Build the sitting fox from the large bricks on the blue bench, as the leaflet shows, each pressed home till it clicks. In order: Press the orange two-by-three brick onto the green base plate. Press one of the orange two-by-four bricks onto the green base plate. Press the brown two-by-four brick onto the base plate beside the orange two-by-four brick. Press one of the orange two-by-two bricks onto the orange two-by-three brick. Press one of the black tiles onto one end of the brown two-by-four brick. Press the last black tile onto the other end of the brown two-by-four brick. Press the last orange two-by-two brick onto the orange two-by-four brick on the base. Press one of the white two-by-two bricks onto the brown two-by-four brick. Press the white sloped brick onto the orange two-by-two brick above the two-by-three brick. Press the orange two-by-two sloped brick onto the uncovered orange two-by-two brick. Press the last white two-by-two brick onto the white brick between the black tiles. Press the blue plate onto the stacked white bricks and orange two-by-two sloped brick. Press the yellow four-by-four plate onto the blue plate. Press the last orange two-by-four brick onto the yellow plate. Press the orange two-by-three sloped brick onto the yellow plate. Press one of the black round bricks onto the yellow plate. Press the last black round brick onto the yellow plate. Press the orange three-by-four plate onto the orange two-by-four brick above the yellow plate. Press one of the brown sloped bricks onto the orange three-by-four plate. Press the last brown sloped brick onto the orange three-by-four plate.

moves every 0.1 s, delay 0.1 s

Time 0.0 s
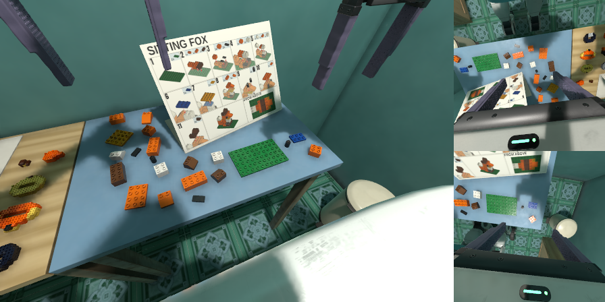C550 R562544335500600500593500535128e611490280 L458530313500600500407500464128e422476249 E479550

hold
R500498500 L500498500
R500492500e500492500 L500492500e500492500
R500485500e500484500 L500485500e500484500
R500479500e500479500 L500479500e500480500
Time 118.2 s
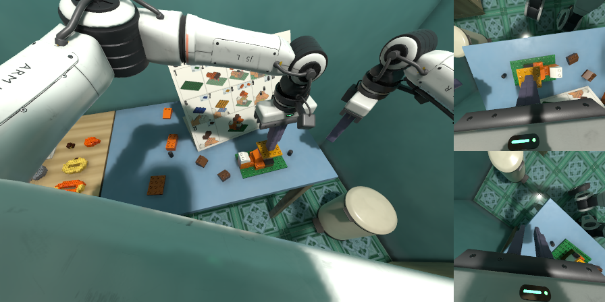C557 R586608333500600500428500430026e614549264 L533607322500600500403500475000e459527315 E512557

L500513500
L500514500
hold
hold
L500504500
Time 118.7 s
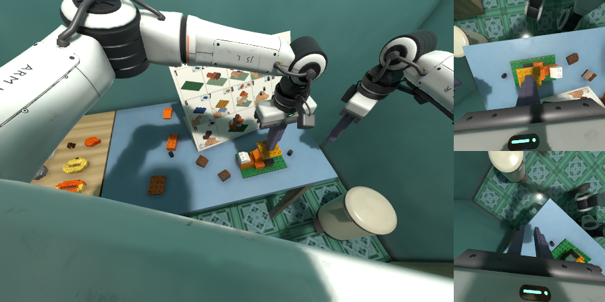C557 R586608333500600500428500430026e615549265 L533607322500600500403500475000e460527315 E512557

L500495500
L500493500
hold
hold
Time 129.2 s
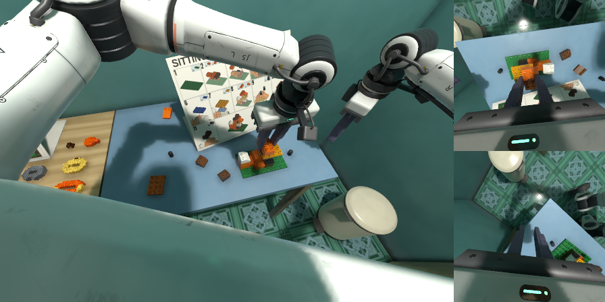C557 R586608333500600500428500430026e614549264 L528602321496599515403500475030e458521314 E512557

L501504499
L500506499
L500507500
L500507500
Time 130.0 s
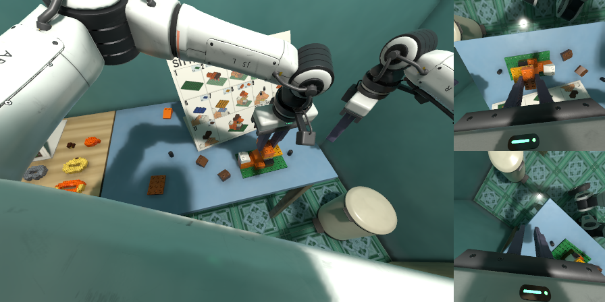C557 R586608334500600500428500430026e615549265 L529604322496599516403500475030e459522315 E512557

L500520500
hold
hold
L500508500
L500498500
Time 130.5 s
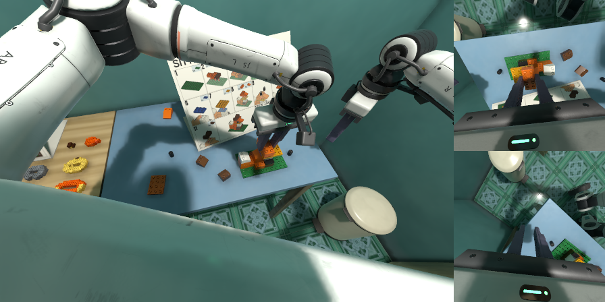C557 R586608334500600500428500430026e615549265 L529604322496599517403500475030e459522315 E512557

L500494500
L500493500
L500496500
hold
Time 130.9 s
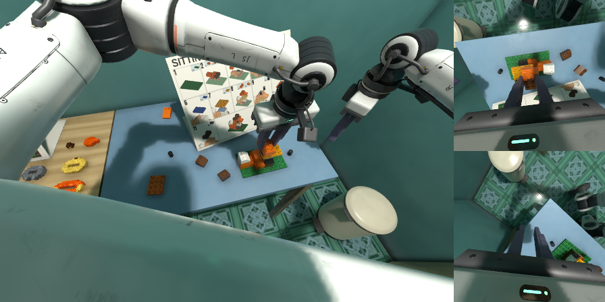C557 R586608333500600500428500430026e614549264 L529602321496599515403500475030e458521314 E512557

hold
hold
L500502500
L500504500
L500506500
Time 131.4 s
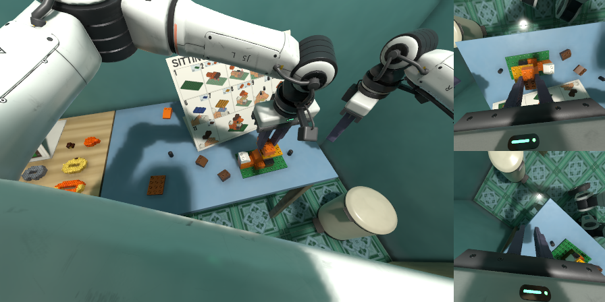C557 R586608333500600500428500430026e614549264 L529602321496599515403500475030e458521314 E512557

L500507500
L500507500
L500508500
L500511500
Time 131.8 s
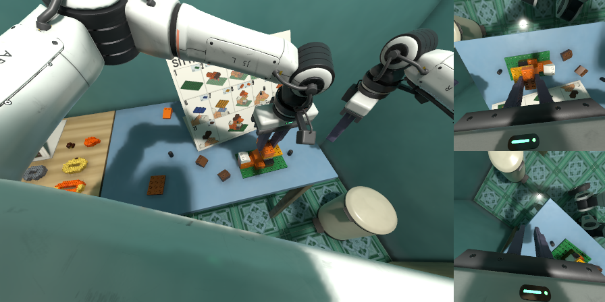C557 R586608333500600500428500430026e614549264 L529604321495599516403500475030e459522314 E512557

L500514500
L500517500
L500520500
hold
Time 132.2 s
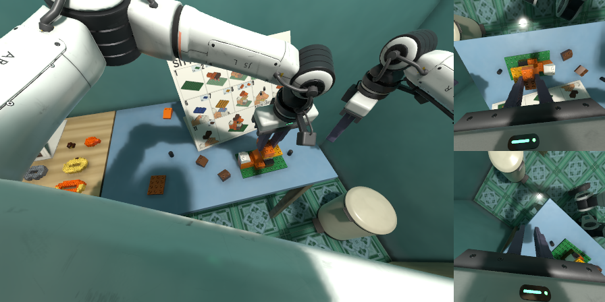C557 R586608333500600500428500430026e615549265 L529605322495599516403500475031e459523315 E512557

hold
hold
L499508500
L499501500499500499510
L499499500499500499508
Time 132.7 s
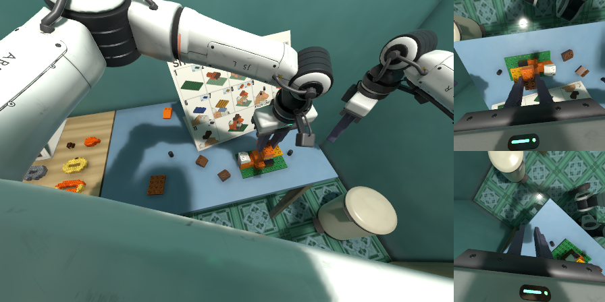C557 R586608333500600500428500430026e614549264 L528605321496599516403500475030e458522314 E512557

L500498500
L500498500499500500500
hold
hold
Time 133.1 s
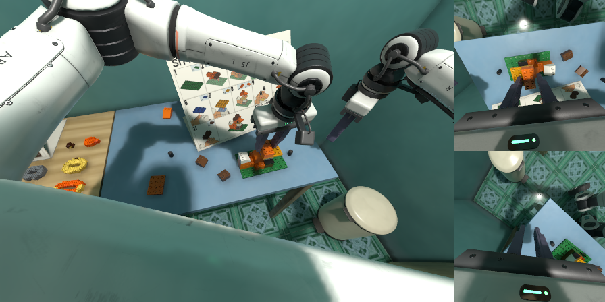C557 R586608333500600500428500430026e614549264 L528604321496599515403500475038e458522314 E512557

hold
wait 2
L500490500
L497479499
L485479499
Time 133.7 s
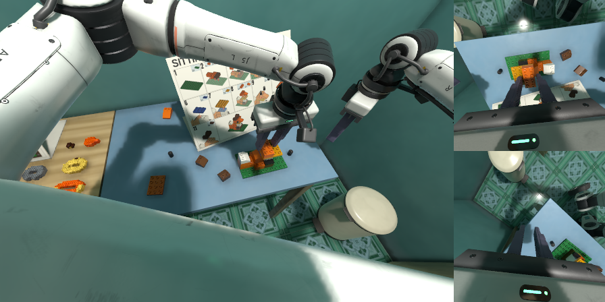C557 R586608333500600500428500430026e614549264 L528600321496599515403500475038e457520314 E512557

L470486498499501500500
L455495498499502500500
L444501497498503500504
L439506496498504500500e439498498
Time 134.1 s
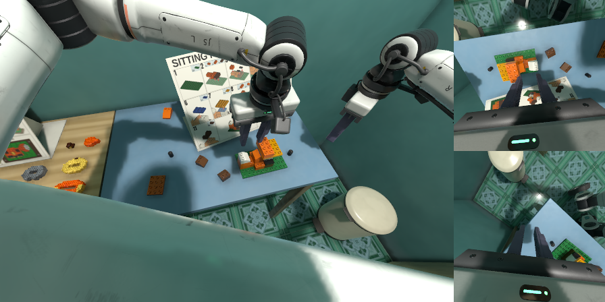C557 R586608333500600500428500430026e614549264 L510597320497599514403500478038e438517316 E512557

L439509495498504500506
L439510495497503500500
L439509497497503501500
L439509500497503501500
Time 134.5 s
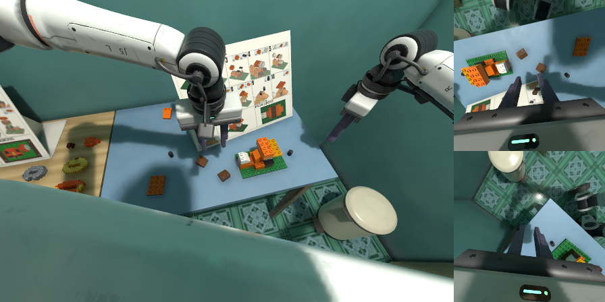C557 R586608333500600500428500430026e614549264 L480601318499599511401501484044e410519310 E512557

L439509504498503501504
L440508510498504501500e446508466
L442507518498504501500e454508465
L446505527498503501500e466508470
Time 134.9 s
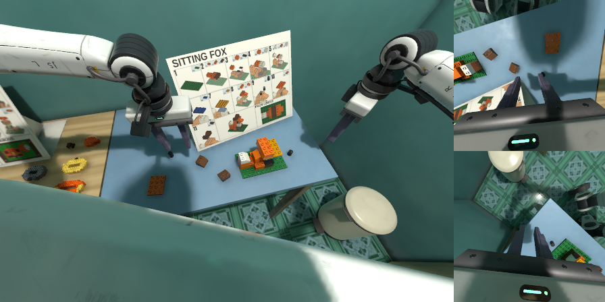C557 R586608333500600500428500430026e614549264 L457604323500600508401501489048e386524296 E512557

L449504534498503501500e476506476
L454503540498503501500
L460501545498503501500
L464501549498504501500
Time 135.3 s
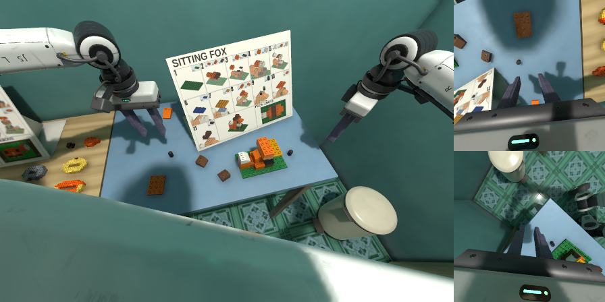C557 R586608333500600500428500430026e614549264 L437605340500600505400501493048e380526289 E512557

L468502552499504501500
L475504554499503501500
L483507554499503500500
L498512548499503500500e535503531
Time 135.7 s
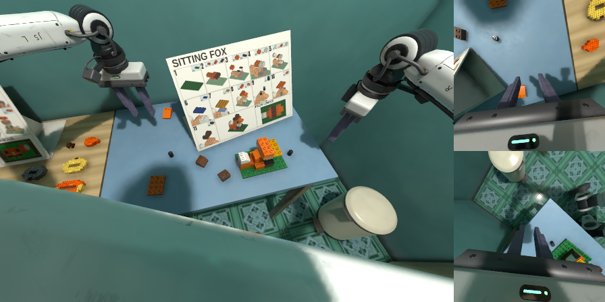C557 R586608333500600500428500430026e614549264 L425607363501600501400501499048e388527297 E512557

L512516540500503501500
L524518531500503501500
L530520523
L525519516501501500500
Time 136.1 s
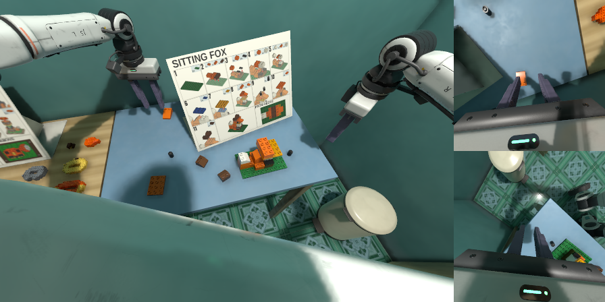C557 R586609333500600500428500430026e614549264 L432615377500600499400500502048e404532309 E512557

L516516510
L508510505
hold
hold
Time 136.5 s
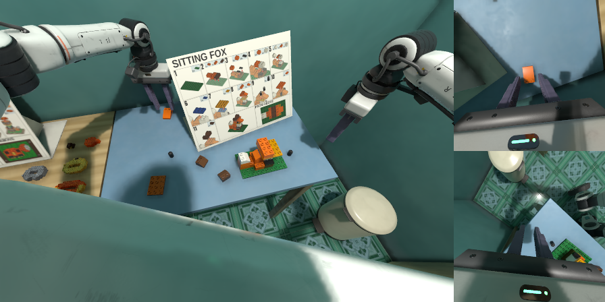C557 R586609333500600500428500430026e614549264 L437619379500600500400500503048e409535311 E512557

hold
L500507501
L500514502
L501515501
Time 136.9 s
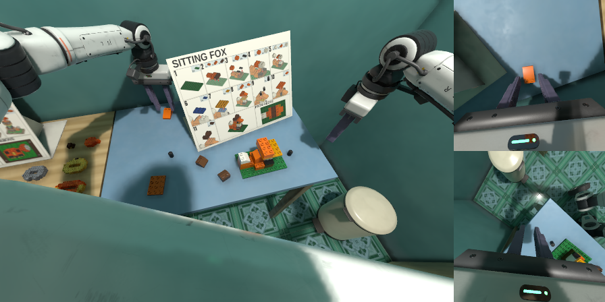C557 R586609333500600500428500430026e614549264 L437623380500600500400500503048e410536312 E512557

L501512500500500500460
L500508500500500501460
L500503500500500501460
L500501500
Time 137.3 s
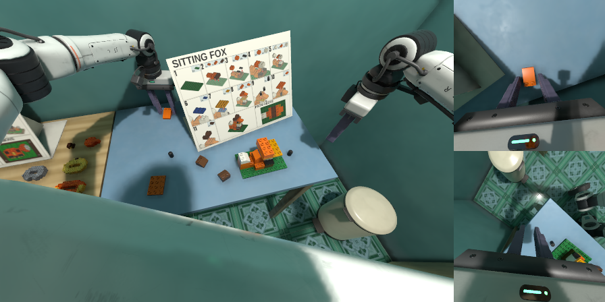C557 R586609333500600500428500430026e614549264 L437626380500600500400500503047e412538312 E512557

L500500500500499500460
L500500500500499500490
L500500500500500500490
L500500500500501500490
